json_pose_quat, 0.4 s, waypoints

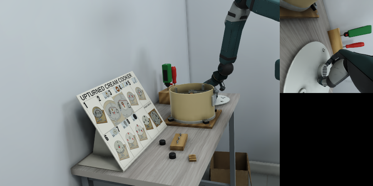R 16 -599 26, -44 -27 -86, 52 -85 0, 24, tips 15 20 124, 16 74 125, 7 43 70. Base. Camera 1092 635 499, -44 -86 -25, -87 48 -10
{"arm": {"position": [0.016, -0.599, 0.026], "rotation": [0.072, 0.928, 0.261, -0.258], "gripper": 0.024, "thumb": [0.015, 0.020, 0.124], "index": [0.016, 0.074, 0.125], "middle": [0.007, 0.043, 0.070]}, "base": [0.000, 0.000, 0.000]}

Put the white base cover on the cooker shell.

{"arm": {"position": [0.015, -0.600, 0.029], "rotation": [0.043, 0.958, 0.204, -0.198], "gripper": 0.009, "thumb": [0.017, 0.046, 0.117], "index": [0.018, 0.048, 0.118], "middle": [0.007, 0.043, 0.066]}}
